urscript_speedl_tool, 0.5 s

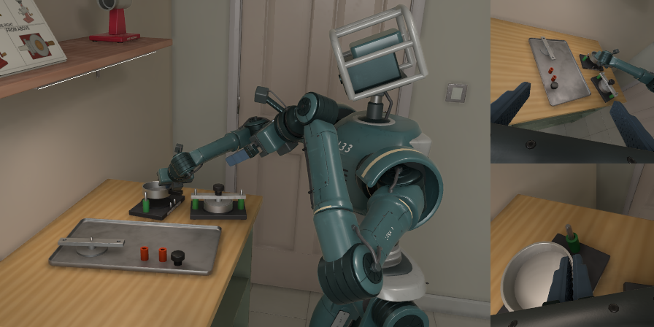R -235 657 1627, -31 62 72, 92 0 39, 5. L 20 328 1045, -58 54 61, 57 -26 78, 110. Base. Camera 737, 1 33 94, 100 -4 0

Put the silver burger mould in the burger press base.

speedl(in_tool([-0.038, 0.000, 0.028, -0.05, 0.02, -0.01]), a=5) # right
rq_move(255) # right
speedl(in_tool([0.000, 0.000, 0.000, 0.00, 0.00, 0.00]), a=5) # left
rq_move(0) # left
set_base([0.000, 0.000, 0.000])
